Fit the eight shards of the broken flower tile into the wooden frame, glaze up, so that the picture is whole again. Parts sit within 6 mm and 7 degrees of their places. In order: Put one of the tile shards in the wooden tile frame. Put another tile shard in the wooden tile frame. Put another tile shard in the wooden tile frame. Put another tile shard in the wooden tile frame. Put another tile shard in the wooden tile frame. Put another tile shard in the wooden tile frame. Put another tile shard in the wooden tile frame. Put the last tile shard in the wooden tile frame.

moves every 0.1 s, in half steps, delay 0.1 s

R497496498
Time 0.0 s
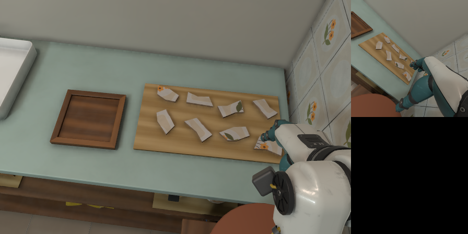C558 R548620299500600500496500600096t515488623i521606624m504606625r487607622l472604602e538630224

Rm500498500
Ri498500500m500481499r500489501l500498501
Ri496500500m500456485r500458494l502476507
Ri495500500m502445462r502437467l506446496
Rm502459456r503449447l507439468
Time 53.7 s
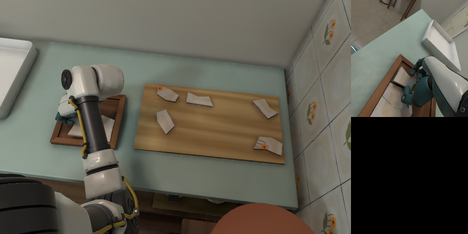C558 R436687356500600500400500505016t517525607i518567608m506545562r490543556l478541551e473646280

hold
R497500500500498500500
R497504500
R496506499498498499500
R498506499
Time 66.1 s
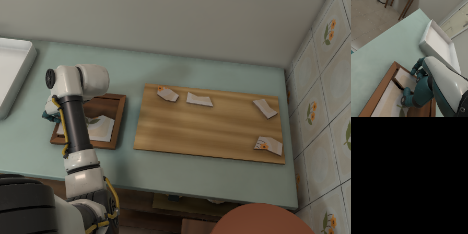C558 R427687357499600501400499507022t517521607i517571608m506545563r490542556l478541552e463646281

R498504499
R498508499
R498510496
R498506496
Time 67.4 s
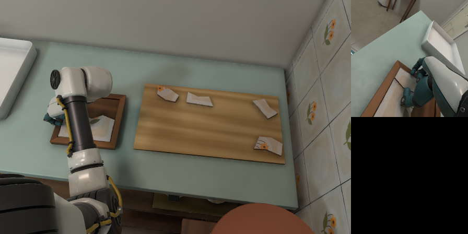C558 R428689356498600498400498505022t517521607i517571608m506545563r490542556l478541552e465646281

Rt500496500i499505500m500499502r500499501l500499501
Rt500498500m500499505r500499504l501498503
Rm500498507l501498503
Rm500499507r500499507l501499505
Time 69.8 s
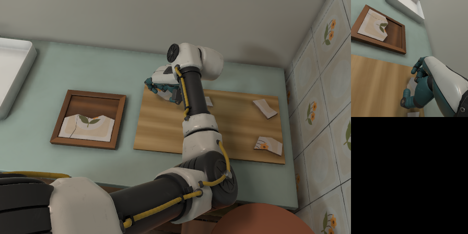C558 R500682379499600499415500553027t517518606i516576608m506544574r490540566l479539560e515623291

R630496511501570498500
R628498507502576497500
R629498502501582496500
R627496498500588497500
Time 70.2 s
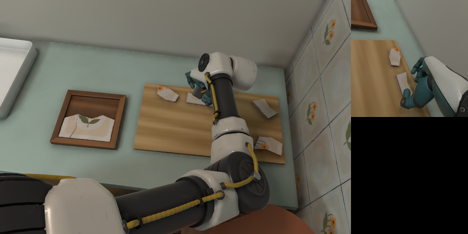C558 R526682382499600499450500587027t517518606i516576608m506543574r490540566l479539560e525615287

R620496493501590498500
R613498490501592498500
R605498487500594497500
R599498485500594497500
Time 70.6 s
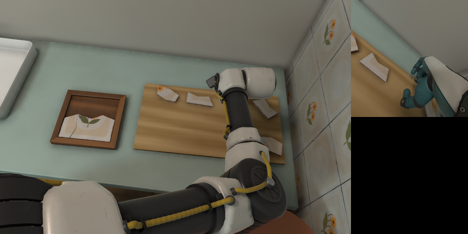C558 R548682382499600500501500600027t517518606i516576608m506544574r490540566l479539560e529611282

R596498482500596497500
R588500479500594497500
R578502479500588497500
R559502482500570497500
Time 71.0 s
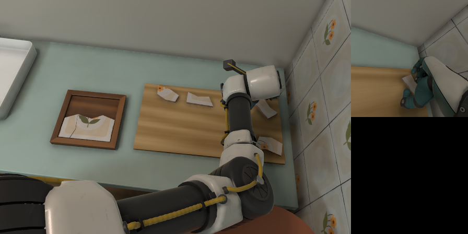C558 R569682378499600500566501576027t517518606i516576608m506544574r490540566l479539560e526615284

R535502487500548497500
R514500491500526497500
hold
R498496496498502499500
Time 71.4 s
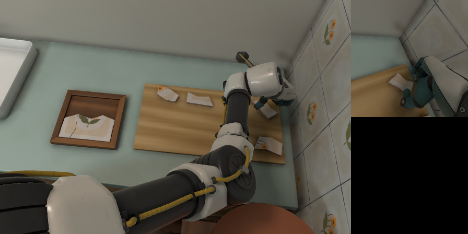C558 R577682377500600500584500554027t517518606i516576608m506543574r490540566l479539560e520617291

hold
hold
R497506498t499501500i500499499
R497516498500502500500t500503500i501496499m500500499r500500499l500500499
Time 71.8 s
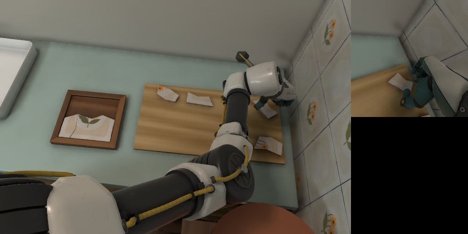C558 R577683376500600500585500553027t517518606i516576608m506543574r490540566l479539560e520617291

R496526495t500501500i500498500m500500501r500500501l500500501
R496528495t500502500i500498500m500500499r501500500l500500499
R498526496t500499500i500501500m500500501r500500501l500500501
R497522498t500499500i500501500
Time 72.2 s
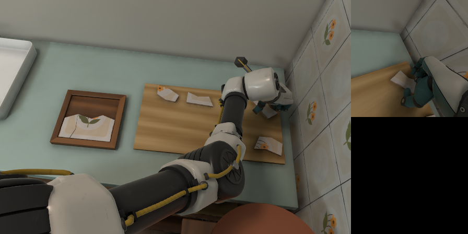C558 R577688376500600499585501552023t516520606i517573607m506544574r490540566l479539559e517619294

R497512498t500499500
R495506496
R497500498
hold
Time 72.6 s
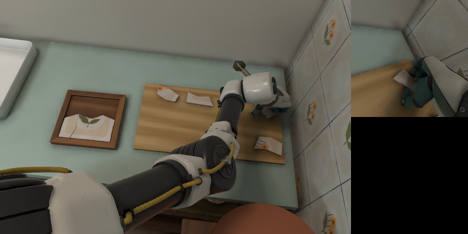C558 R577691376500600499585500552025t516519606i516574607m506543575r490540567l478539560e514619297

hold
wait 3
R496492495
hold
R496492495
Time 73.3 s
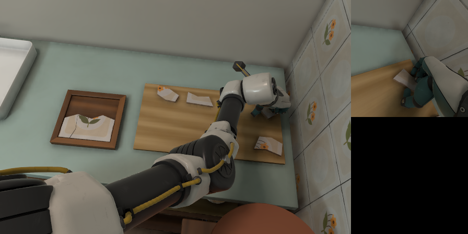C558 R577692376500600500585500552025t516519606i516574607m506543575r490540567l478539560e514619297

hold
hold
hold
Rt501504500i501495500
hold
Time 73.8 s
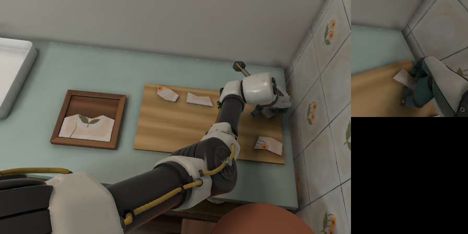C558 R577691376500600500585500552024t516519606i517574607m506543575r490540567l478539560e514620296

Rt501504500i501495500
Ri500495500
Rt500503500i500495500
Ri500495500
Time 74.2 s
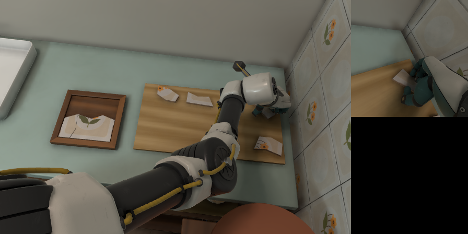C558 R577691376500600500585500552017t517524606i517567608m506543575r490540567l478539560e514620296

Rt500500499i500498499m500500499r500500499l500500499
Rt500504498i501496497m500500497r500500498l500500498
Rt500507497i501493496r500500497l501500497
Rt501508498i502492497m500500497r500500497
Rt501508497i502490496m500500497r500500497l501501497
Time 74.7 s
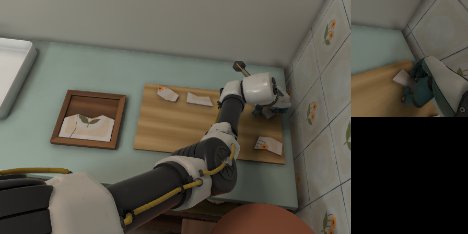C558 R577691376500600500585500552016t517524606i517568608m506544572r490540565l478539558e514620296

Rm500500497r500500497
Rm500500497r500500497l501500498
Rm500500497r500500497l500500498
hold
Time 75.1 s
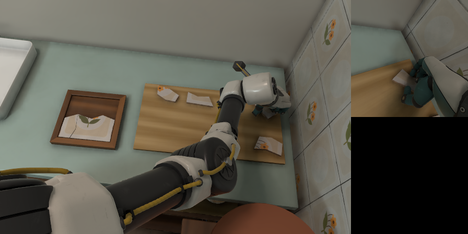C558 R577691376500600499585500552016t517525607i518568608m506544568r490540561l479540555e514620296

R497494498m500500497r500501497l500500498
R497486498
R497476498m500500497r500501498l500501498
R497462498498498499500
R491454498498492499500
